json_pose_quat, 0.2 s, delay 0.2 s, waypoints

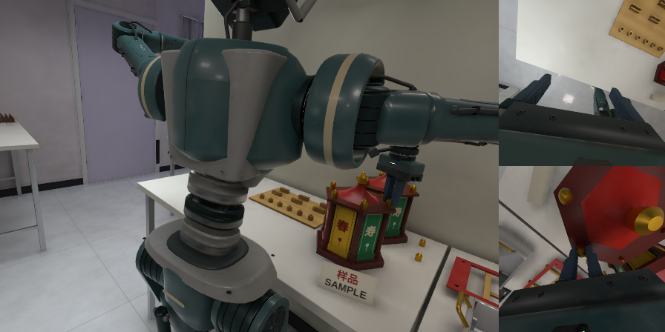R 403 -280 209, 0 0 -100, 63 78 0, 17. L 379 388 381, 1 -1 -100, 0 -100 1, 110. Base. Camera -395 -333 463, 80 54 -27, 58 -81 9
{"right": {"position": [0.403, -0.280, 0.209], "rotation": [0.002, 0.331, 0.944, 0.000], "gripper": 0.017}, "left": {"position": [0.379, 0.388, 0.381], "rotation": [0.005, 1.000, 0.000, 0.006], "gripper": 0.110}, "base": [0.000, 0.000, 0.000]}

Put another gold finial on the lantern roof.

{"right": {"position": [0.403, -0.280, 0.208], "rotation": [0.001, 0.331, 0.944, 0.000], "gripper": 0.027}, "left": {"position": [0.379, 0.388, 0.380], "rotation": [0.000, 1.000, 0.000, 0.000]}}
